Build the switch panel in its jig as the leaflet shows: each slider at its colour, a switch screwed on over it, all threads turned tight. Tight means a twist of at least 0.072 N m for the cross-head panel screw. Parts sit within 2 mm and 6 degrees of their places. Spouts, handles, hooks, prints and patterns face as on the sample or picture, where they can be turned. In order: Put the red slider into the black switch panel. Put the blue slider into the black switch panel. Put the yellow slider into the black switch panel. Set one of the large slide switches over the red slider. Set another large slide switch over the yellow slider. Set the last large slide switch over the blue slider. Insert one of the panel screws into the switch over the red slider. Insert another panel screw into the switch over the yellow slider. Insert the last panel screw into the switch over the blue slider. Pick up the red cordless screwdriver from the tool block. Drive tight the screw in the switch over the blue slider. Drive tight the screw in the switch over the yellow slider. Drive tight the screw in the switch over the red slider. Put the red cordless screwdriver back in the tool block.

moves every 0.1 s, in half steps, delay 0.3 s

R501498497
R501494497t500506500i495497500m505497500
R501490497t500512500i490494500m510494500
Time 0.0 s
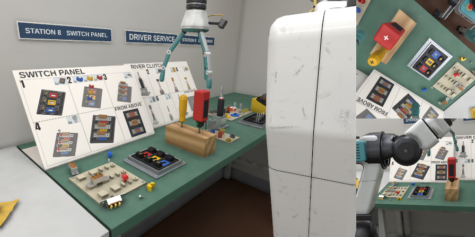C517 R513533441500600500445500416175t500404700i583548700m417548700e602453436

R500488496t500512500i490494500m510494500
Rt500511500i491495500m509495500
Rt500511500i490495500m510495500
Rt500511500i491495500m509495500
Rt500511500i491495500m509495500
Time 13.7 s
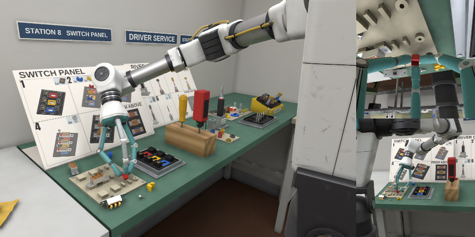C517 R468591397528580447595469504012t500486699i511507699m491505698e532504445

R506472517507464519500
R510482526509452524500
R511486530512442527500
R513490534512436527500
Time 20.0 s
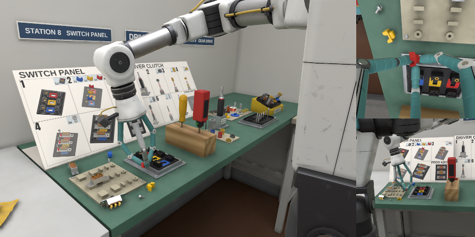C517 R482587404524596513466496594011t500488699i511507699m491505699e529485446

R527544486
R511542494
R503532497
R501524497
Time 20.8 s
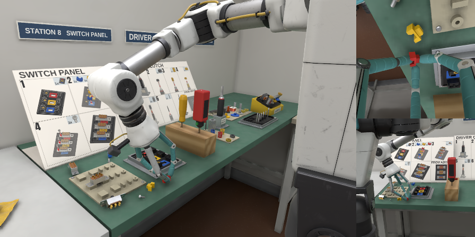C517 R497595398537589528483477596011t500488699i511507699m491505699e520491439

Rt500502500i497498499m502499499
Rt500499500i500500501m500500501
Ri501501500m499501500
Rt500498500i501501500m498501500
Rt500498500i502501499
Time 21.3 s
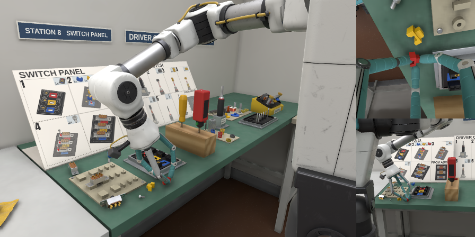C517 R497596398537589528483477596012t500488699i511507699m491505699e520491439

Rt500497500i503501500m497501500
Rt500496500i504502500m495503500
hold
Rm497502500
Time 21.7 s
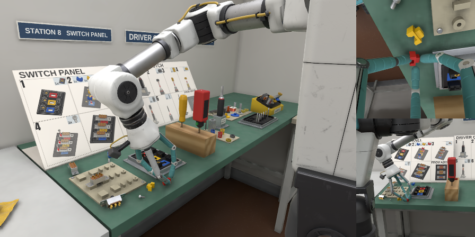C517 R497596398536589528483477596016t500485699i513508700m489507699e520491439

Rt500499500
hold
hold
R499496496
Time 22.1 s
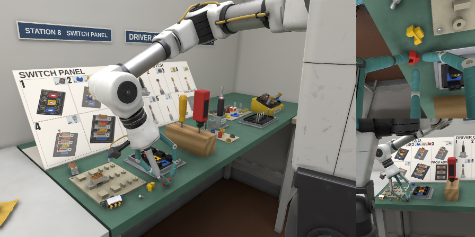C517 R497596398536589528483477596026t500481699i517510700m484509699e520491439

R499494496
R499488496
R498480494
R495474493
R495470493
R495466493
R496462495e501474502
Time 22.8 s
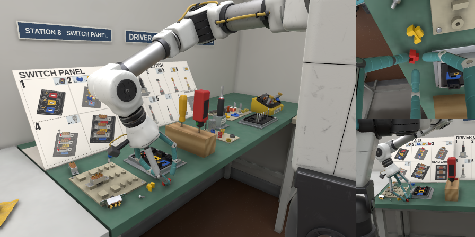C517 R497595398536589528483477596026t500481699i517510700m484509699e520490439

R496460495
R499462496
R500470496
R501482497
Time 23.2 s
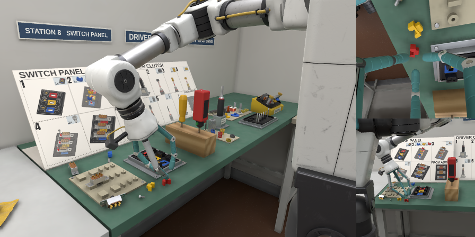C517 R496589397536589528483477596026t500481699i517510700m484509699e520487439

hold
hold
hold
R501494497499498503500t500496500i503502500m496502500
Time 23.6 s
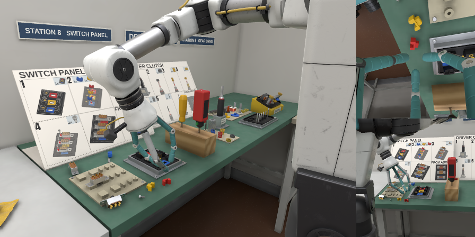C517 R495584397536589528483477596026t500481699i517510700m484509699e520484440

R503492497493496505500
R509496495485486512500
R513506495473474519500
R519514493464462529500
R523520493459456534500
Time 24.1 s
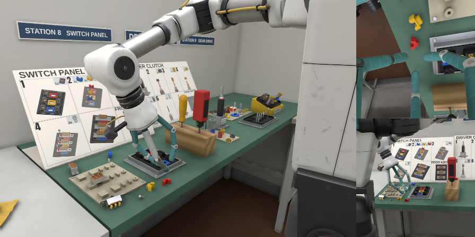C517 R496584397535590527482478596032t500478699i519511700m481511699e521483440

R522520492462454536500
R521518492468460533500
R512516493477470525500
R507516495487482516500
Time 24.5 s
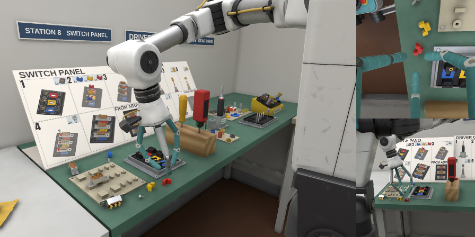C517 R497586395518597515466492594034t500477699i520512700m480511699e536484449

R502510495
hold
R500500496
hold
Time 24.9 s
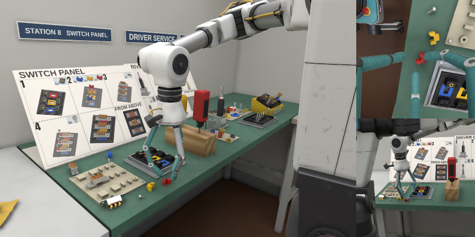C517 R499590394501600501449500586034t500477699i520512700m480511699e552486455

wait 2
R501504497
R501512497
R501520497
R499524498
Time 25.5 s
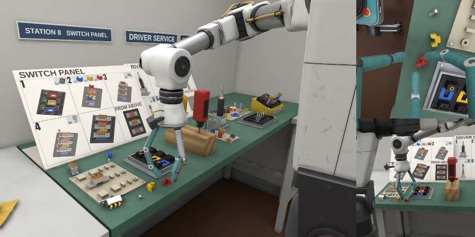C517 R499591393500600500448500585034t500477699i520512700m480511699e553487456

R499522498
R499520498501500502500
R501512497
hold
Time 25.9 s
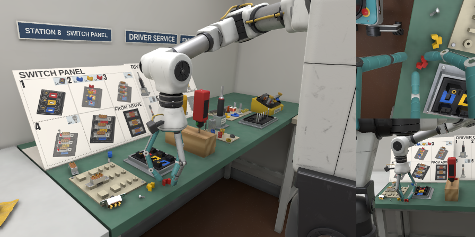C517 R499594393500600500448500585034t500477699i520512700m480511699e552489455

hold
hold
Rt500504500i496497500m504498500
hold
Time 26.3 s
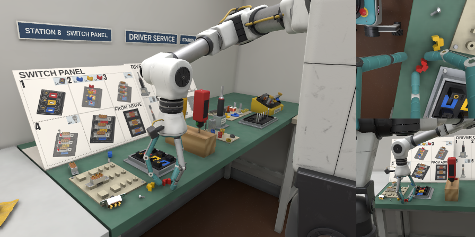C517 R499597393500600500448500585034t500477699i520512700m480511699e552490455

Rt500504500m504498500
Rt500503499i495497498m505497498
Rt500503499i494497498m505497498
Rt500503499i494497498m505497498
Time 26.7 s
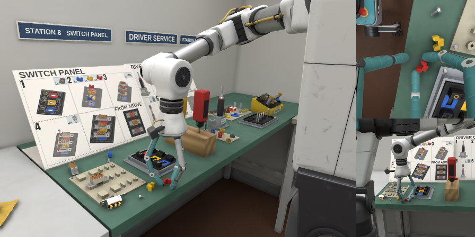C517 R499597393499600500448500585026t500481699i517509700m483510699e552490455

Rt500502500
Rm505499499
hold
Rt500497501i500503501m501502501
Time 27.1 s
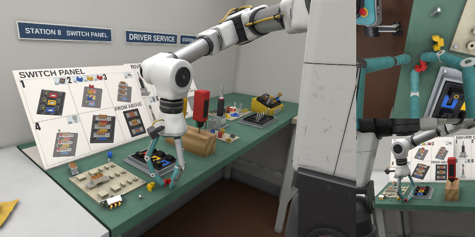C517 R499597393499600500448500585021t500484698i515507699m484507699e552490455

hold
Rm501502501
Rm502501500
hold
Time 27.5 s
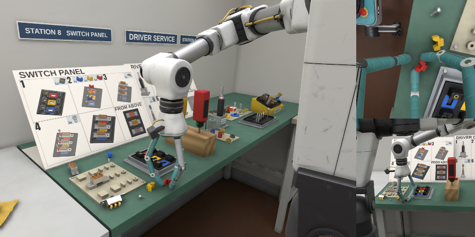C517 R499597393499600500448500585023t500483699i516508700m483509699e552490455

R499496498
R499488498i498500499
R499476498e508482504
R499460498499498498500m503499499
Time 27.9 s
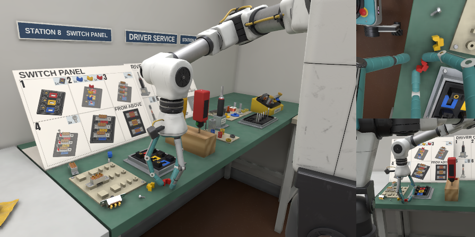C517 R499597393499600500448500585025t500482699i517510700m484510700e552490455

R495450498497498497500
R481450494493494492500
R461456493489488487500m503499499
R427464489478476476500i497499499
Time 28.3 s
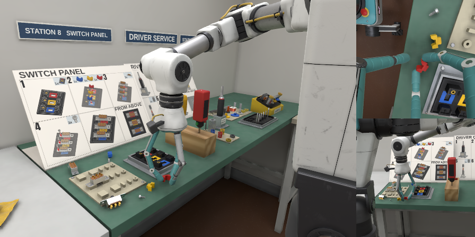C517 R498592393500600500448500585025t500482699i516510700m484510700e552488455

R401472486467468470500m503498499
R384476481460464466500
R389484482458466469500
R415502483466474478500i497499499
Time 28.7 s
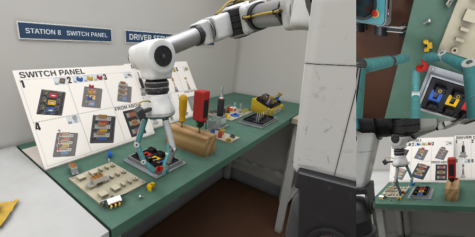C517 R491585392510599492441512580024t500482699i516510700m484509700e549485454

R448524487476482488500
R476534494i496499499
R493532498m503500500
R499522498i496499500
